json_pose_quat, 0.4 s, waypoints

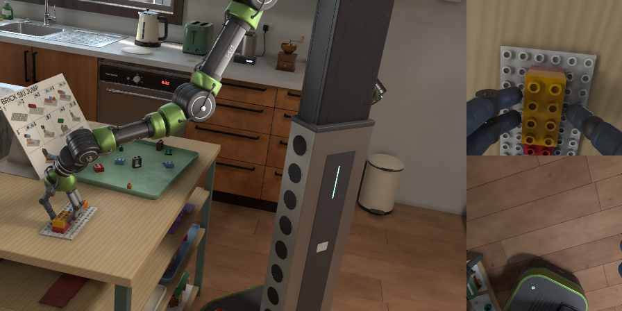R 307 -570 99, 4 -6 -100, -83 -56 0, 126, tips 0 -75 146, 12 74 147, -12 74 147. L 128 760 45, -3 -3 -100, 65 75 -4, 38, tips 0 28 145, 12 -27 146, -12 -27 147. Base. Camera -1173 1130 814, 75 -54 -38, -54 -83 12
{"right": {"position": [0.307, -0.570, 0.099], "rotation": [0.018, 0.882, -0.470, 0.031], "gripper": 0.126, "thumb": [0.000, -0.075, 0.146], "index": [0.012, 0.074, 0.147], "middle": [-0.012, 0.074, 0.147]}, "left": {"position": [0.128, 0.760, 0.045], "rotation": [0.007, -0.350, -0.937, 0.018], "gripper": 0.038, "thumb": [0.000, 0.028, 0.145], "index": [0.012, -0.027, 0.146], "middle": [-0.012, -0.027, 0.147]}, "base": [0.000, 0.000, 0.000]}

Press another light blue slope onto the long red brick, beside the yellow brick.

{"left": {"position": [0.133, 0.753, 0.076], "rotation": [0.009, -0.378, -0.926, 0.007], "gripper": 0.044, "thumb": [0.000, 0.031, 0.145], "index": [0.012, -0.031, 0.147], "middle": [-0.012, -0.031, 0.147]}}
